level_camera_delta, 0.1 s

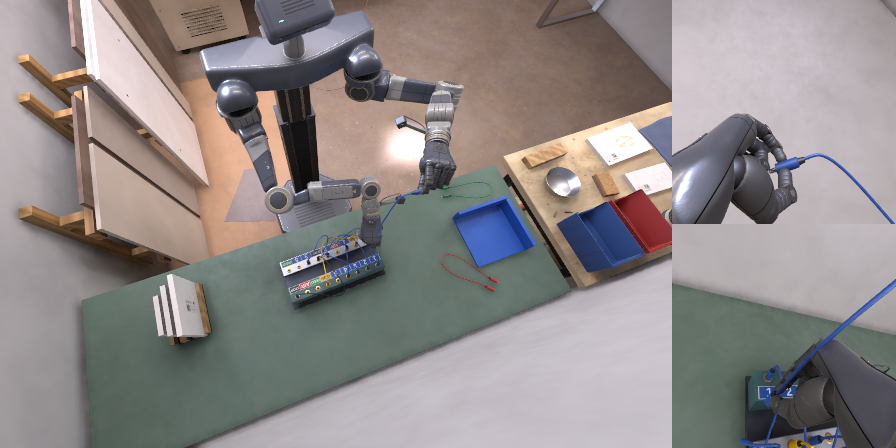R 174 1103 337, 23 97 -10, -11 -7 -99, 0, tips 15 36 124, 16 53 126, 7 43 68, -10 40 61, -21 40 55. L 225 691 333, -20 56 -80, 6 83 56, 2, tips 17 -34 106, 18 -57 108, 7 -46 62, -10 -43 55, -22 -42 51. Base. Camera 2131, 1 94 35, 100 -1 0

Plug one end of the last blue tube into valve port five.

R478465482501499500500t501505499i501494498m500501499r500501499l500500499 L465494477500500500498t501494498i502507496m500500500r500500500l501500500 B500500500
